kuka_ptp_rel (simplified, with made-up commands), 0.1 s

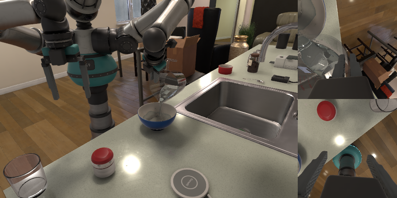R joints 112 12 -92 83 -69 95 -109, 400 32 212, 0 0 -100, 0 -100 0, 80. L joints -24 128 15 120 136 -97 -17, 185 287 167, -64 3 -77, -59 -65 47, 9. Torso joints 264. Camera 909 235 437, -89 3 -45, 6 100 -4

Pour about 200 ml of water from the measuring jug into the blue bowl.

L: PTP_REL {A1 -0.14, A2 0.06, A3 0.08, A4 -0.25, A5 0.00, A6 -0.07, A7 -0.14}
L: GRIP(0.5)
